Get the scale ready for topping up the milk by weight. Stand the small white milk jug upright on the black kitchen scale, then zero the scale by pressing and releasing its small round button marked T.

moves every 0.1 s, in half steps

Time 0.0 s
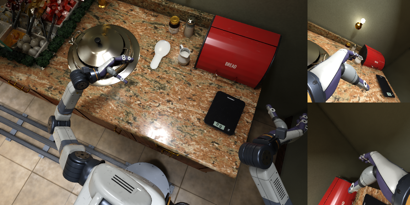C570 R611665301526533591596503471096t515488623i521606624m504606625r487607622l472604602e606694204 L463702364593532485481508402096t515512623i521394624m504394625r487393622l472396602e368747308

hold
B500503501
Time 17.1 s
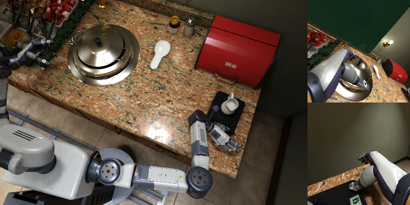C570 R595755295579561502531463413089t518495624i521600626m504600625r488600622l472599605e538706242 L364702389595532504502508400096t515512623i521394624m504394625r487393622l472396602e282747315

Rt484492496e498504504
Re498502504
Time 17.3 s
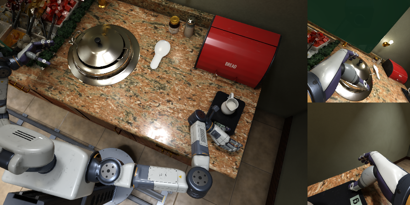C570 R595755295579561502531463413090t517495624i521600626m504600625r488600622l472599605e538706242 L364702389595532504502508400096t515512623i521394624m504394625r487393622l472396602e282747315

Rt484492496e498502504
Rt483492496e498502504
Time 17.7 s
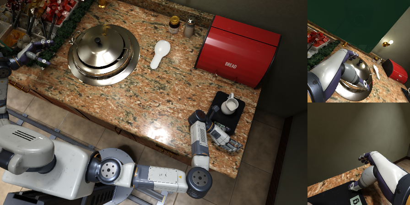C570 R596755295579561502531463413090t517495624i521600626m504600625r488600622l472599605e538707242 L364702389595532504502508400096t515512623i521394624m504394625r487393622l472396602e282747315

Rt483493496e498502504
Rt482493496e498502504
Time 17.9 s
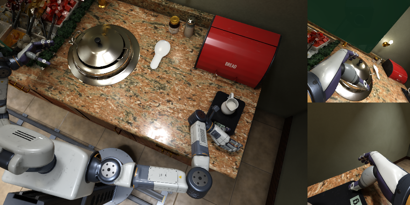C570 R596755295579561502531463413090t517495625i521600626m504600625r488600622l472599605e538707242 L364702389595532504502508400096t515512623i521394624m504394625r487393622l472396602e282747315

Re498504504
Rt482492495e498504504
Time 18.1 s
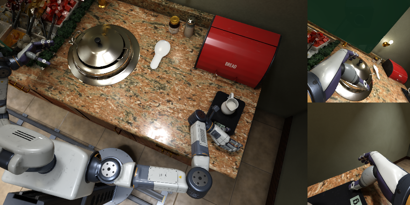C570 R596755295579561502531463412090t516495625i521600626m504600625r488600622l472599605e538707242 L364702389595532504502508400096t515512623i521394624m504394625r487393622l472396602e282747315

Re498504504
Re498502504
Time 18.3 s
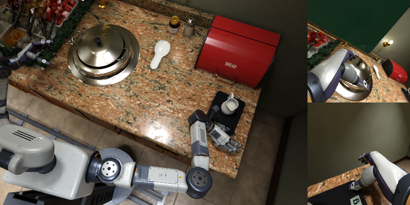C570 R596755295579561502531463412090t516495625i521600626m504600625r488600622l472599605e538707242 L364702389595532504502508400096t515512623i521394624m504394625r487393622l472396602e282747315

R500504500t482492495e498502500
R500490500e498498496
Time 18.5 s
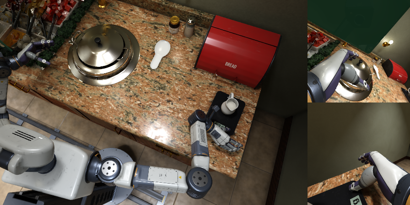C570 R595754295579561502531463413091t514494624i521600626m504600625r488600622l472599605e538707242 L364702389595532504502508400096t515512623i521394624m504394625r487393622l472396602e282747315

R492472497496500500500e497494490
R479452494500504500500t488495496e499488482
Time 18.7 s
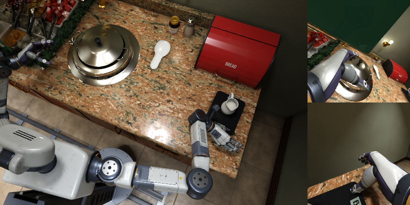C570 R595753295579562502531462413095t506490622i521600626m504600625r488600622l472599605e538706241 L364702389595532504502508400096t515512623i521394624m504394625r487393622l472396602e282747315

R465444487508508499500t501500500e496488476
R452450482514510499500t513505504e496418498 Le502500498
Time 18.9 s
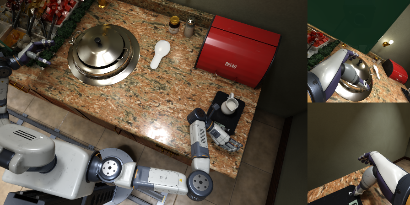C570 R592746294579562501529464411096t500488620i521600626m504600625r488600622l472599605e538705239 L364702389594532504502508400096t515512623i521394624m504394625r487393622l472396602e282747315

R442462482516512501500t515506504e495386514 Le500500500
R424462482520516500500e488346529
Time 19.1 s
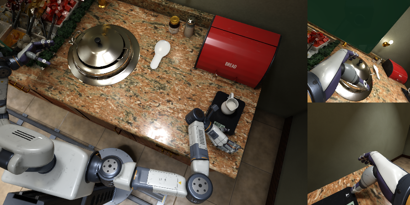C570 R590745291578562500527467410093t510491623i521600626m504600625r488600622l472599605e538704237 L364702389595532504502508400096t515512623i521394624m504394625r487393622l472396602e283747315

R397444486528520498500t505503501e481318540
R376430500530518496500e478312550
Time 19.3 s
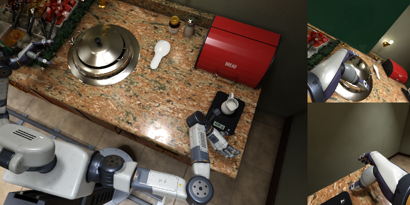C570 R590746287578563498523469408091t514494624i521600626m504600625r488600622l472599605e537700233 L364702389594532504502508400096t515512623i521394624m504394625r487393622l472396602e282747315

R365428521530514496500e477320562
R375440540522508496500e481354568
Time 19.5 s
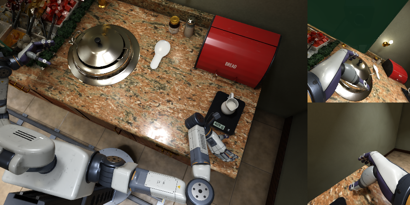C570 R584741282578562498516477404091t515494624i521600626m504600625r488600622l472599605e536690233 L364701389594532504502508400096t515512623i521394624m504394625r487393622l472396602e283747315

Re485396567
hold
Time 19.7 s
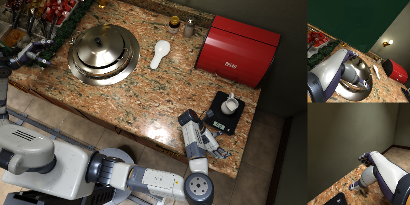C570 R574736286579561500515482403091t515494624i521600626m504600625r488600622l472599605e534679239 L364702389594532504502508400096t515512623i521394624m504394625r487393622l472396602e282747315

hold
hold
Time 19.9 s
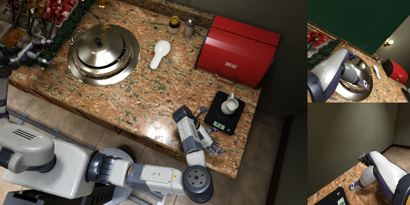C570 R571736288579561501515482403091t515494624i521600626m504600625r488600622l472599605e534677241 L364702390595532504502508400096t515512623i521394624m504394625r487393622l472396602e282747315

hold
hold
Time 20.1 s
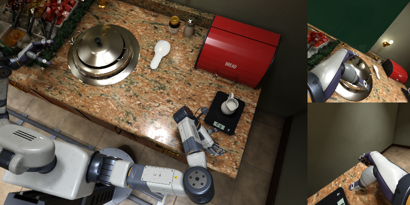C570 R572736288579562501515482403091t515494624i521600626m504600625r488600622l472599605e534677241 L364701389594532504502508400096t515512623i521394624m504394625r487393622l472396602e282747315

hold
hold
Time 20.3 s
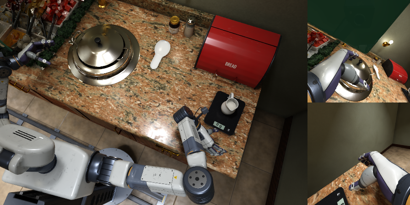C570 R572736288579562501515482403091t515494624i521600626m504600625r488600622l472599605e534677241 L364702389594532504502508400096t515512623i521394624m504394625r487393622l472396602e282747315

hold
hold
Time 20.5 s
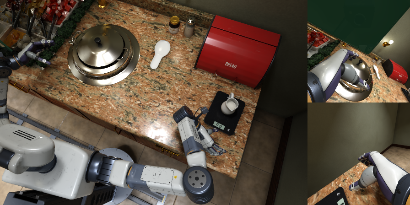C570 R572736288579562501515482403091t515494624i521600626m504600625r488600622l472599605e534677241 L364702389594532504502508400096t515512623i521394624m504394625r487393622l472396602e282747315

hold
hold
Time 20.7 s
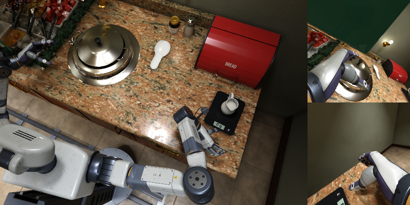C570 R572736288579562501515482403091t515494624i521600626m504600625r488600622l472599605e534677241 L364701389594532504502508400096t515512623i521394624m504394625r487393622l472396602e282747315

hold
hold
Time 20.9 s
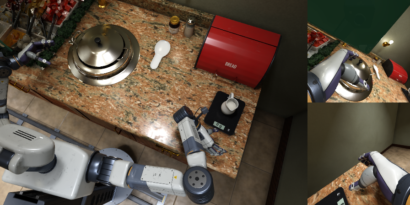C570 R572736288579562501515482403091t515494624i521600626m504600625r488600622l472599605e534677241 L364702389594532504502508400096t515512623i521394624m504394625r487393622l472396602e282747315

hold
hold
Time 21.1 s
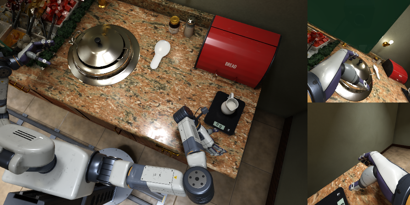C570 R572736288579562501515482403091t515494624i521600626m504600625r488600622l472599605e534677241 L364702389594532504502508400096t515512623i521394624m504394625r487393622l472396602e282747315

hold
hold
